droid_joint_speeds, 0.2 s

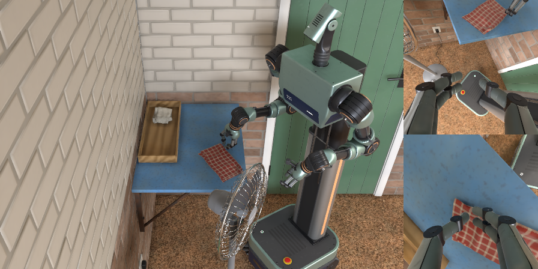R joints -26 1 129 -18 -96 -108, 296 -317 866, 11 -32 -94, -26 90 -34, 4, tips 0 -11 145, 12 10 147, -12 11 147. L joints -38 -5 144 29 -96 41, 249 104 941, 17 -54 -83, -80 -56 20, 30, tips 0 24 146, 12 -23 147, -12 -23 147. Torso joints 800. Base. Camera 1284 1107 2322, -40 -67 -63, -86 51 -1

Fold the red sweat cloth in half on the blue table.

[-0.10, -0.09, 0.01, -0.30, 0.20, -0.51, 0.96, 0.000, 0.000, 0.000, 0.000, 0.000, 0.000, 0.000, 0.000, 0.000, 0.00, -0.01, 0.00, -0.01, 0.00, -0.01, 0.76, 0.000, 0.000, 0.000, 0.000, 0.000, 0.000, 0.000, 0.000, 0.000, 0.000, 0.000, 0.000, 0.00]
